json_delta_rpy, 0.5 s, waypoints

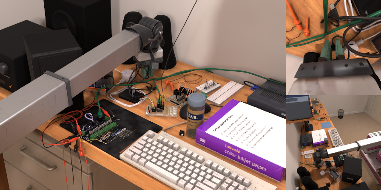R 17 -1200 796, 9 -4 -99, 48 88 0, 15. Camera -924 -2 1661, 53 -66 -53, -78 -63 1

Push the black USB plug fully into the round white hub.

{"arm": {"position": {"x": 9.6, "y": -14.0, "z": -0.8}, "rotation": {"roll": 0.1, "pitch": -0.2, "yaw": 40.2}, "grip": 0.00}}
